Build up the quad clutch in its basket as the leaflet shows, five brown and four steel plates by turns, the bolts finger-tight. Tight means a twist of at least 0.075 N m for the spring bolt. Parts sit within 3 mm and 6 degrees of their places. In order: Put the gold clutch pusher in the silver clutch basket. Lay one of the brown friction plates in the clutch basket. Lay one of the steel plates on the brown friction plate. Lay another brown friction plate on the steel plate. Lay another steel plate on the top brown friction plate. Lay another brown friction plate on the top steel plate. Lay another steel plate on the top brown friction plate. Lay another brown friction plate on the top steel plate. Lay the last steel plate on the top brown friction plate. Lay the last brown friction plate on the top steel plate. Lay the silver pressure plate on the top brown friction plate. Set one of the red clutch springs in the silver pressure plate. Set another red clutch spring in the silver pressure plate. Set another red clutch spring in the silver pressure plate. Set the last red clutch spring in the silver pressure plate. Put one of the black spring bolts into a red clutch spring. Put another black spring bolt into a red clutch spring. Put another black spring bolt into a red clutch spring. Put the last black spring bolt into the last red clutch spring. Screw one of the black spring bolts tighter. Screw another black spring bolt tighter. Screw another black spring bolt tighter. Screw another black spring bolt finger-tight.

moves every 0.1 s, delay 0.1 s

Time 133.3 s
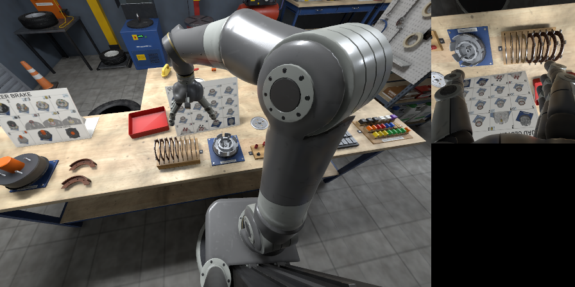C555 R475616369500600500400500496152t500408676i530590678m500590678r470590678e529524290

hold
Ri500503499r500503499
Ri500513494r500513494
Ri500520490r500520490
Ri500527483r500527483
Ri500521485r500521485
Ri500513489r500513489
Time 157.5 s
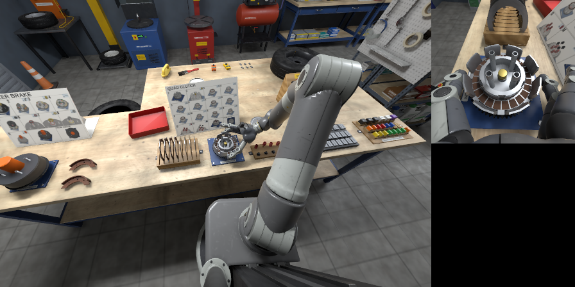C555 R517671371419556486483501599148t500413676i530623658m500585678r470623658e563549328

hold
hold
R500489500r500503497
R500476500
R499463499
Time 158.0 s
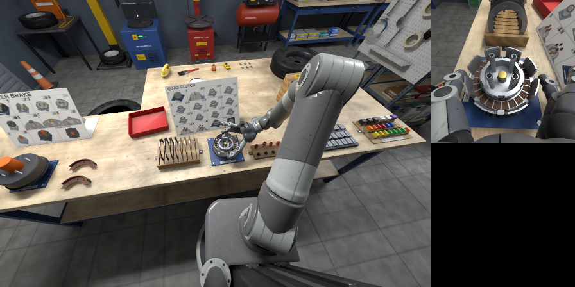C555 R517667371419556486483501599149t500413676i530624657m500585678r470622660e562547327

R496456499500500498500t500505500m500495500r500503497
R486456498501499493500
R475460496502499489500t500505500m500495500
R467470495503500486500t500503500m500497500
R464480495503500484500t500500501m500496501
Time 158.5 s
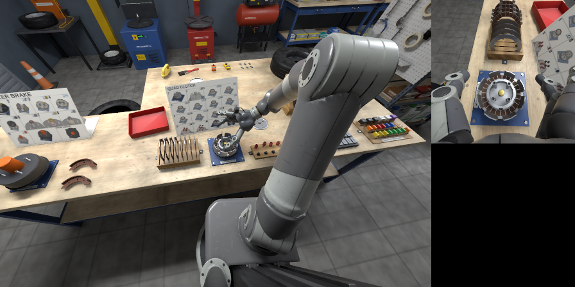C555 R509646370427567487484500599137t500418676i530624657m500579678r470621660e552533310

R464486496503499483500t500508503i500495504m500483503r500501499
R464488496503499483500t500501501i500500501m500497501r500504497
R465490495503500483500t500509501i500496503m500488501r500501499
R466492495503500483500t500498498i500503498m500509498r500504496
R468494496503500483500
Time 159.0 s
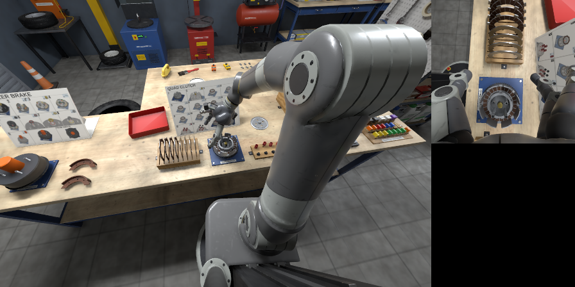C555 R490639367452587491483501599120t500424678i530622659m500567680r470622659e538525293

R469496497503500483500
R470498496503499482500
R471500496504499482500
R472502497504500483500
R473504497504500483500
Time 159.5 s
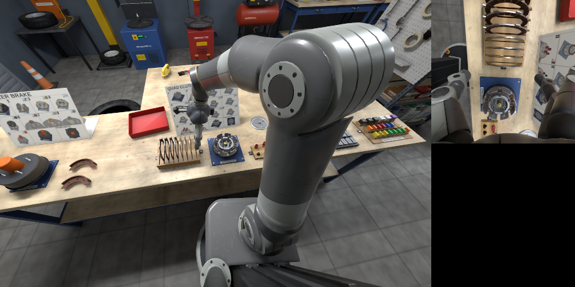C555 R474638365483599496483501599134t500421676i530625657m500577678r470625657e529524290

R474506497503500482500
R474506497503500482500
R474508497503500483500
R474511497504499483500
R476520497503499485500
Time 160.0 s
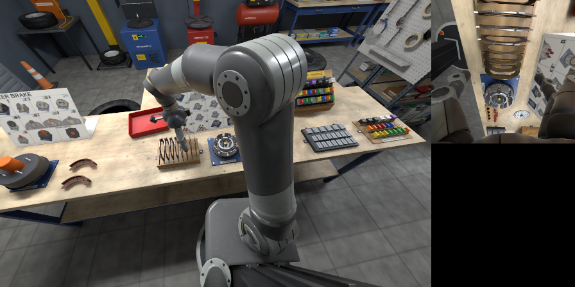C555 R461642364516599502483500599134t500420676i530625657m500577678r470625657e515530299

R478528496502500489500
R485527497501500494500
R492520498
R498510499
R500503500
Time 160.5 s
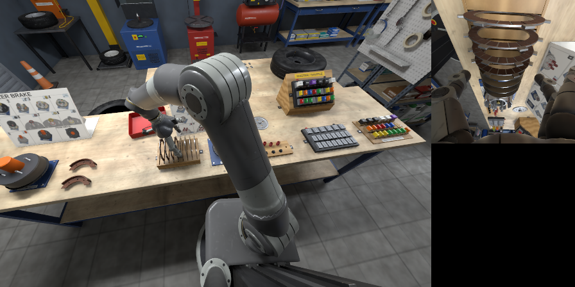C555 R452654363530595505483500599134t500420676i530625657m500577678r470625657e500539307

hold
hold
R501509500
R502518499
R502521499
R501520500501500500500
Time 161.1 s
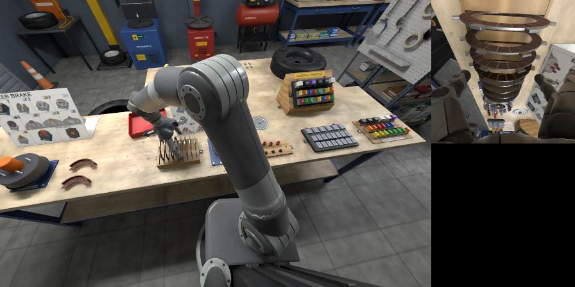C555 R453658363529595505483500599134t500420676i530625657m500578678r470625657e499540308

R501517500
R500513500
R500508500
R501502500500500500500
hold
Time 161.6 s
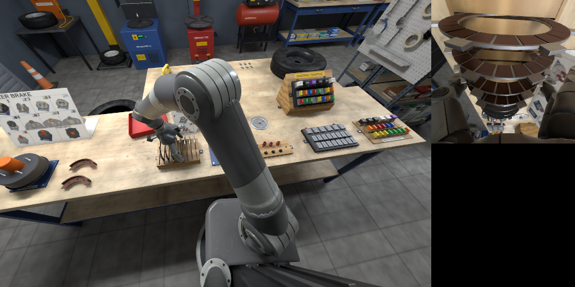C555 R453666363530595505483500599134t500420676i530625657m500577678r470625657e497543310

R500499500t500506500m500496500
Rt500514500m500488500
hold
Rt500508500m500489500
Rt500495501m500498501r500499501
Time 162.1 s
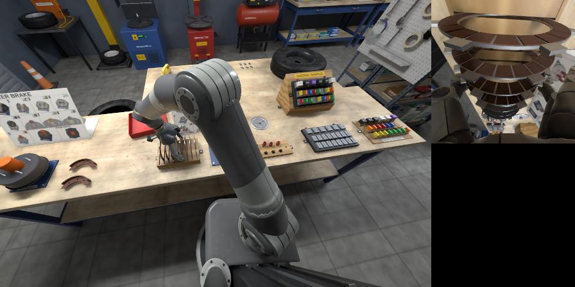C555 R453666363530595505483500599115t500431676i530625657m500569678r470625657e497543310

Rt500498501i500496503m500493501r500494505
Rt500501501i500492507r500493506
Rt500506500i500490508m500491500r500492506
Rt500507500i500493505m500492500r500492506
Rt500507500i500495504m500491500r500492506
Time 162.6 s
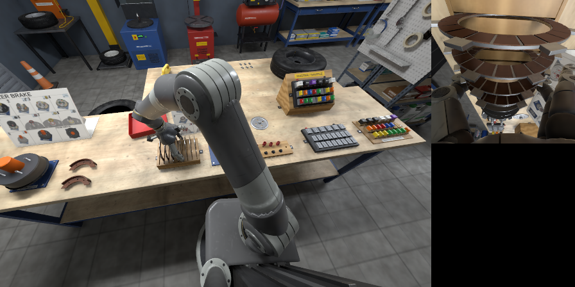C555 R453666363530595505483500599114t500428676i530615666m500565678r470617663e497543310

Ri500494504r500492505
Ri500494504r500492505
Ri500496502r500492505
R500498500i500497502r500492504
R500489500i500497502r500492504
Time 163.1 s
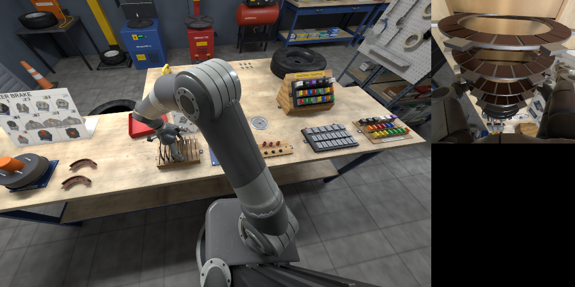C555 R453666363530595505483500599113t500429676i530606671m500565678r470605671e497543310

R500477500i500496502r500494503
R500465499499500501500i500498501
R499456500499500502500
R499450500499499504500i500498501
R502449500498499506500
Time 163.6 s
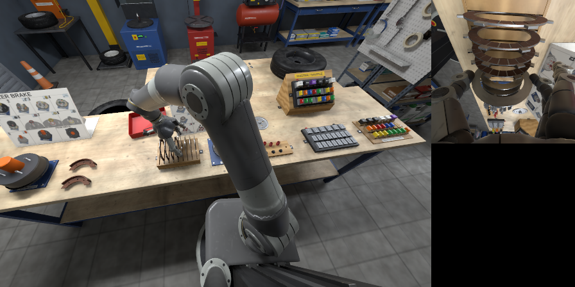C555 R453652363528596505483500599113t500429676i530603673m500566678r470597675e501538305

R511458501496499510500
R519470503495498514500
R525483504494498516500i500498501
R528492504494498517500
R529497504494498518500
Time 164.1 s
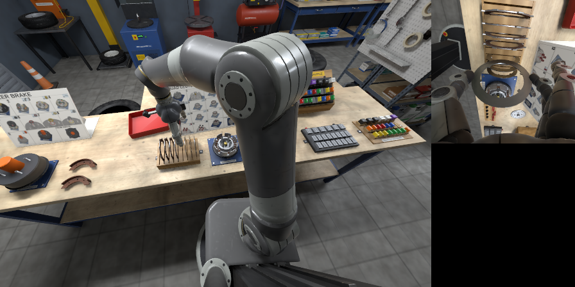C555 R459632363507600499479502598113t500429676i530601674m500565678r470597675e517528296

R529499504494498519500
R529499505494498519500
R529500505494498518500
R529501504494498518500
R529502504493498518500
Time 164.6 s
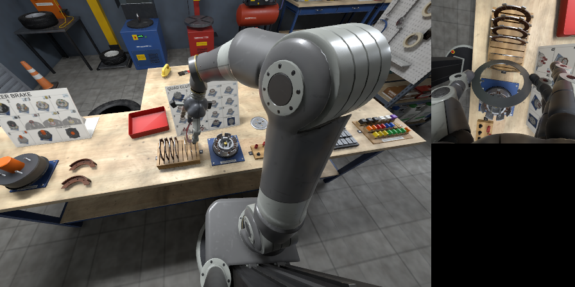C555 R475631365470594487473505596113t500429676i530600674m500565678r470597675e532525292

R530503505494498518500
R530506505494498518500
R530508505494498518500
R530510505494498518500
R530512505494498518500
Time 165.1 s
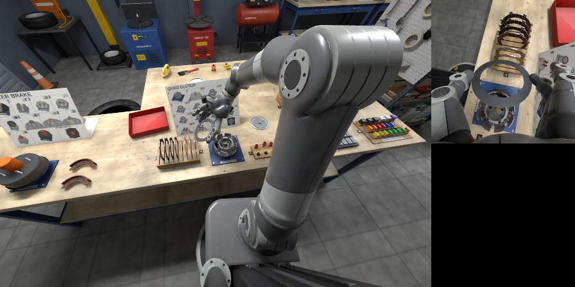C555 R491634368441577476467504594113t500429676i530600674m500565678r470597675e541528303

R531513505494497518500
R531515505494497518500
R531517505493498518500
R530519505493498518500
R529521504494497517500
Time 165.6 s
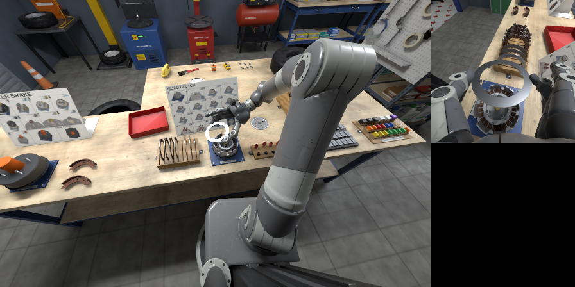C555 R507641370420549465461502592113t500429676i530600674m500565678r470597675e559543323

R524527503496498514500
R518531503497499510500
R509529501498499505500
R503523500499500502500
R500512499
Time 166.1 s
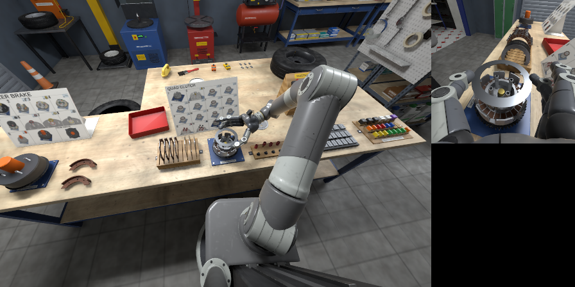C555 R517654371413530460458500591113t500429676i530600674m500565678r470597675e571559334

hold
R500500500500500499500
hold
hold
R499503500
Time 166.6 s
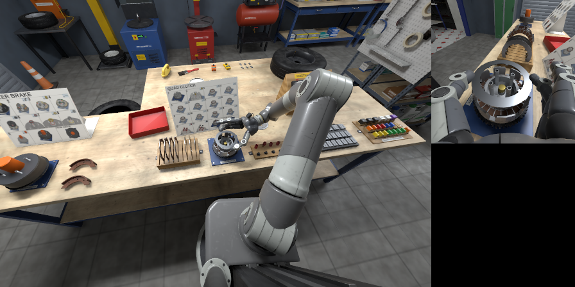C555 R517657371413530460458500591113t500429676i530600674m500565678r470597675e572561336

R499507500501501499500
R499509500
R500508499501501499500
hold
hold
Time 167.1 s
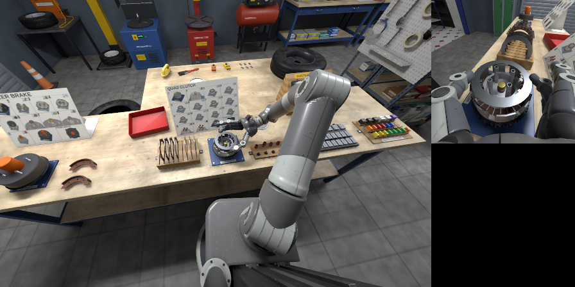C555 R517661371413531462460500591113t500429676i530600674m500565678r470597675e571562336

hold
R500500500t500503501m500495501
Rt500501500m500500501
Rt500499500m500502500
Rt500497500m500502499
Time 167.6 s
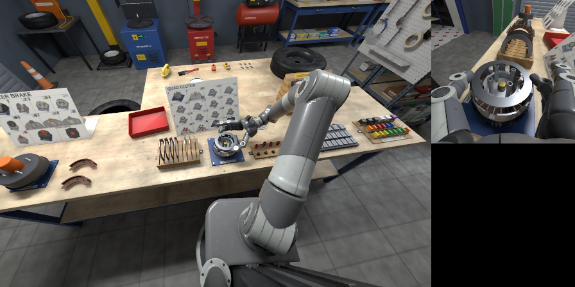C555 R517661371413532462460500592115t500428676i530600674m500567679r470597675e571562336

Rt500496501m500503500
Rt500495500i500511493m500509500r500512493
Ri500516490r500519489
Rt500499500i500516489r500520488
Rt500499500i500514490r500515490
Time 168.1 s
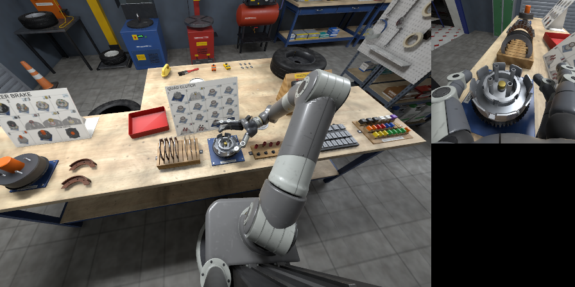C555 R517661371413532462460500592129t500423676i530614666m500575678r470615665e571562336

Rt500499500i500510492r500508493
Rr500504496
Ri500502498r500505496
Ri500504496r500505496
R499494500
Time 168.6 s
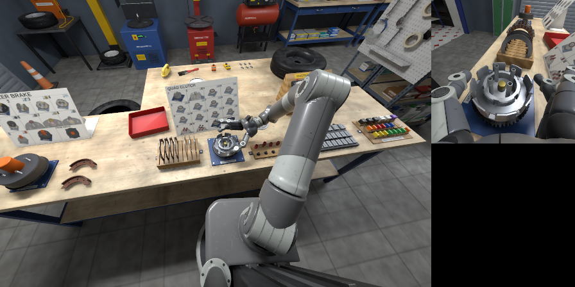C555 R517661371413532462460500592130t500422676i530621660m500576678r470621660e571562336

R499482500
R495472498501501496500t500491500m500509500r500501499
R487466496502501491500m500510500r500501499
R479468495504501487500t500492500
R476477494505501484500
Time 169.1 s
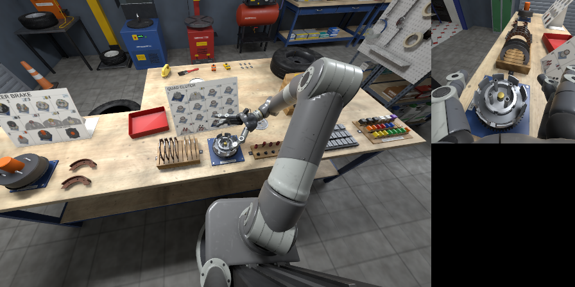C555 R513649370416540464461501592147t500414676i530622660m500585678r470624657e566551329

R476485493505501483500
R475488493505501483500
R474489493505501483500
R474489493505502483500
R474490493506502483500
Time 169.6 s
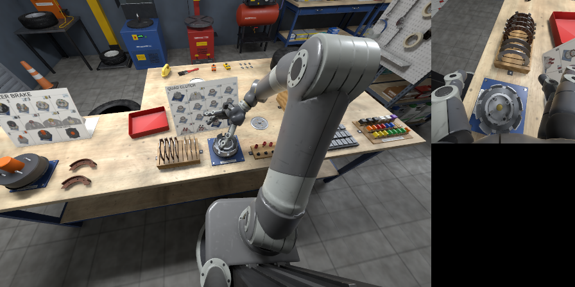C555 R499641367433568471464505593151t500412676i530622660m500586678r470625657e548533312

R474491493506501483500
R473491493505501482500
R472492493505501482500
R471493493506501483500
R470494493506502483500
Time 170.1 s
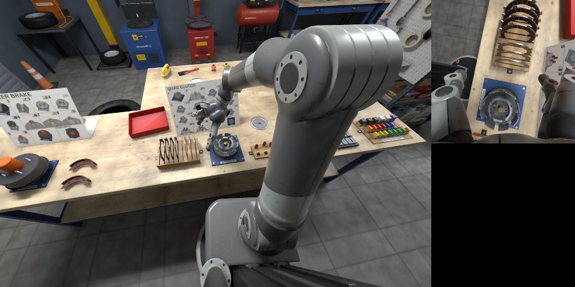C555 R485637363459589480469507595151t500412676i530622660m500586678r470625657e536526296

R470495493506502483500
R469496493505501483500
R468496493505501483500
R468498493505502483500
R467499493506502483500
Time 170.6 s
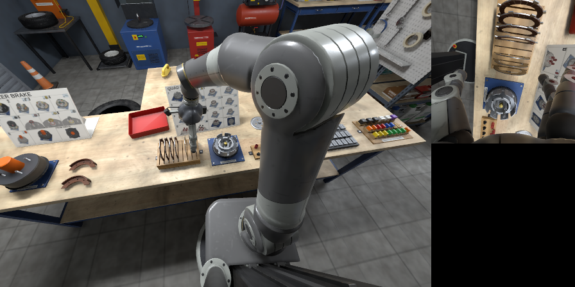C555 R469635360489599490474506596151t500412676i530622660m500586678r470625657e527525291

R467499493506501482500
R467500492505501482500
R467500492505501483500
R467500493505501483500
R467500493505501482500
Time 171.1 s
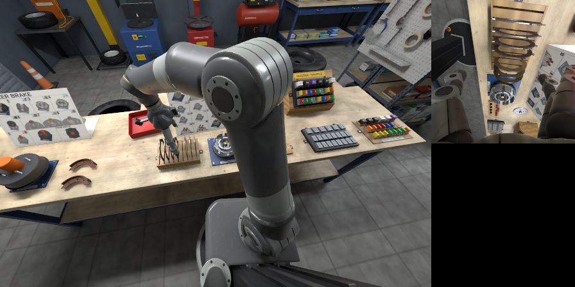C555 R451635356522598500479504598151t500412676i530622660m500586678r470625657e511531298

R467502493505501482500
R467503493505501482500
R468509493505501484500
R470521493504501486500
R477526494502501490500
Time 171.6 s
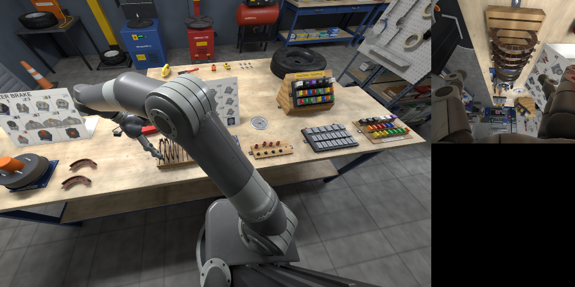C555 R434637353551586508483501599151t500412676i530622660m500586678r470625657e485546303

R487525497
R496516499500499499500
R500507500
hold
hold
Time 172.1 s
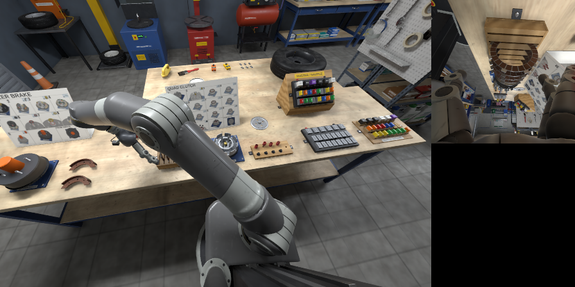C555 R428646351557582509483501599151t500412676i530622660m500586678r470625657e473557304

hold
hold
R501508500
R501517499
R501519499501500500500
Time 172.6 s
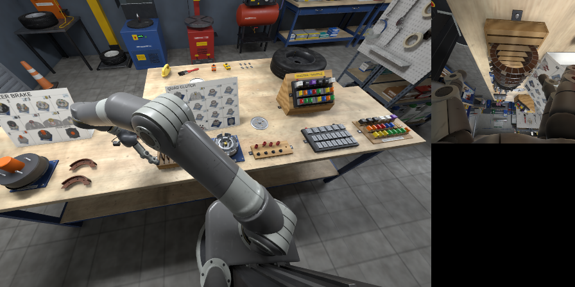C555 R429648351557582509483501599151t500412676i530622660m500586678r470625657e473558305

R501516500
R501514503
R500514507
R499513507
R499512506
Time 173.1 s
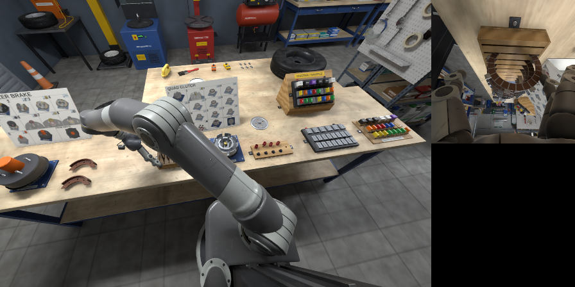C555 R429658353557582510483500599152t500412676i530622660m500587678r470625657e471562307

R498506511m500498501
R498503515m500498500
R498509511
R500515504
R500511500m500501500
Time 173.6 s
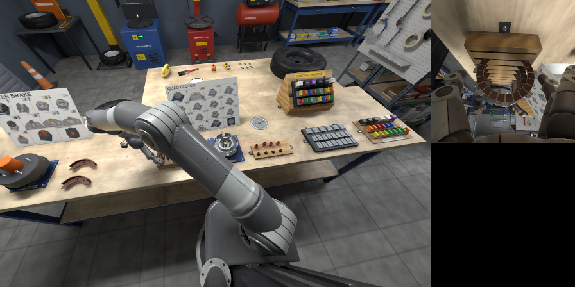C555 R428663358557582510483500599149t500412676i530622660m500585678r470625657e469567310

hold
hold
hold
hold
R500500504
R499501506t500504500i500503497m500496500
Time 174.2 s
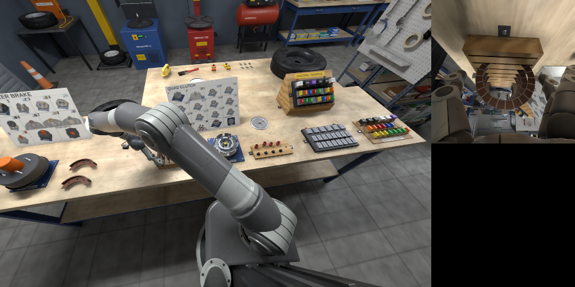C555 R428664358556582510483500599151t500412676i530622660m500586678r470625657e469568310

R500501505t500512500m500488500
R500500502m500488500
Rt500509500m500489500
Rt500497500m500497501r500499501
Rt500498501i500501499m500495502r500496504
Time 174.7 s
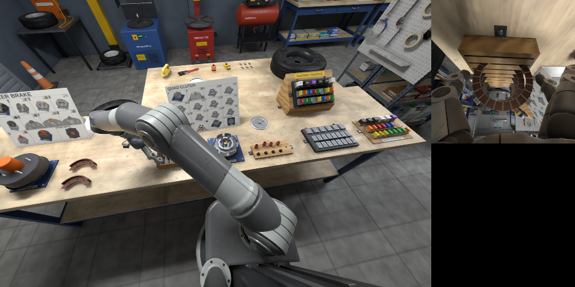C555 R427664360557582510483500599134t500420676i530621661m500577677r470625657e468569311

Ri500499501m500496502r500494505
Rt500505501i500498501m500495501
Ri500499501r500497503
Ri500499501
Ri500496503r500501499
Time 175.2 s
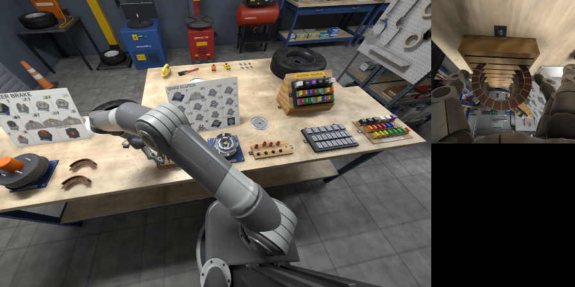C555 R427664360556582510483500599134t500419676i530619662m500576678r470616664e469569311

Ri500498501m500494501
Rr500499501
R500498500t500503501i500498501r500498502
R500490500i500495503r500498501
R500479500499500501500r500500499
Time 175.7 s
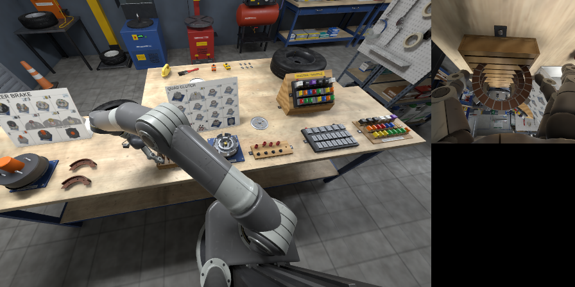C555 R427664360557582510483500599134t500419676i530615664m500576678r470616664e469568311

R500467500i500497502m500495501r500500499
R500459500500501502500r500496502
R499453500500501503500
R501450500499500503500
R510452501498500507500
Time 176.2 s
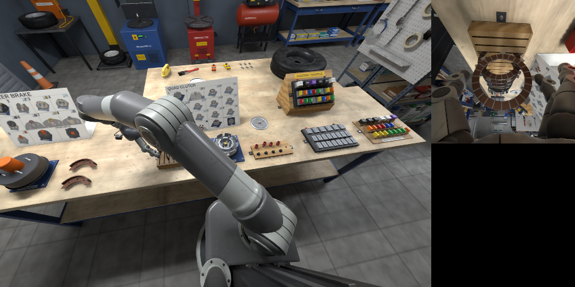C555 R427646360554584509484500599134t500418676i530611667m500576678r470612667e473560308

R520459502498500511500
R529471503497500515500
R533484503497500517500
R535494504497500517500
R537499503497501518500
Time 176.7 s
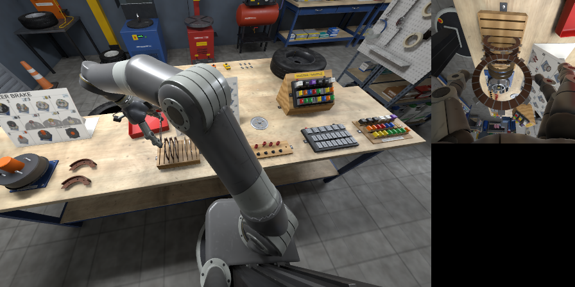C555 R440627361530595505483500598134t500418676i530611668m500576678r470611667e500536302

R537502503496501518500
R537502503496501518500
R538503504497501518500
R538504504497500518500
R538505504497500518500
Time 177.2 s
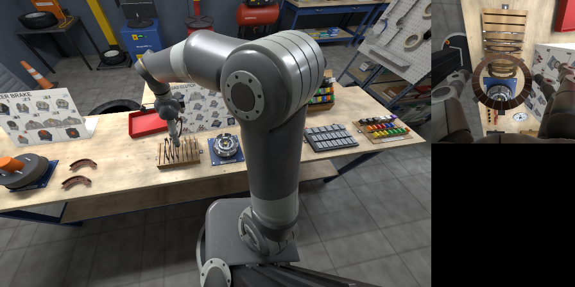C555 R457629363500600500484500599134t500418676i530611668m500576678r470611667e520527294

R538507505497501518500
R539508505497501518500
R540509505496500518500
R540511505496500518500
R540513506497500517500
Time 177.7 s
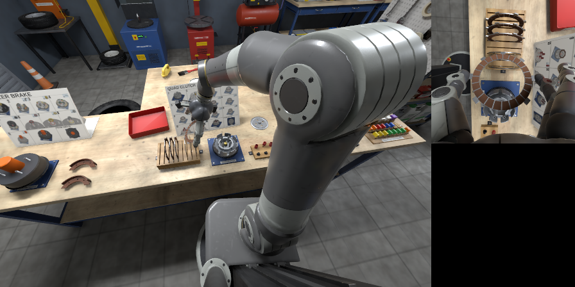C555 R478632365467594494483500599134t500418676i530611668m500576678r470611667e532523287

R540515505497500517500
R540516505496500518500
R541518506496500518500
R542519507497500518500
R541520506497500517500
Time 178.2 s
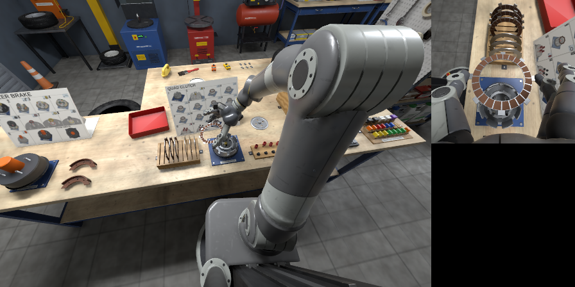C555 R499640368438577489483500599134t500418676i530611668m500576678r470611667e541526297

R538523505497500516500
R528527504497500513500
R518530502498500508500
R508527501
R502521500500501501500
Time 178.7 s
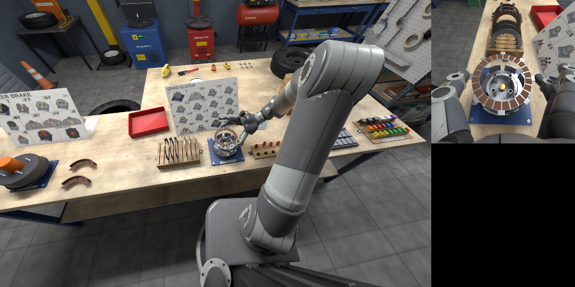C555 R516654370419558486483500599134t500418676i530611668m500576678r470611667e556539317

R500511500500501500500
hold
R500500499
hold
R500501500
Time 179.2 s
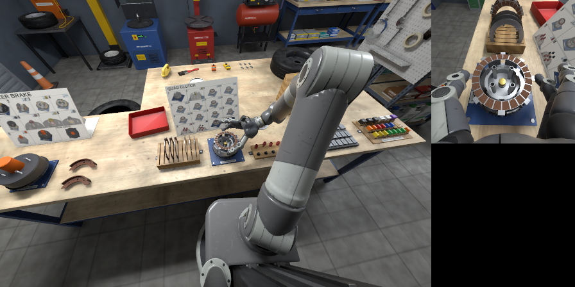C555 R517659371419557486484501599134t500418676i530611668m500576678r470611667e559542321

R499507500500500498500
R499514500501500497500
R499516500
R500515500
R500514500
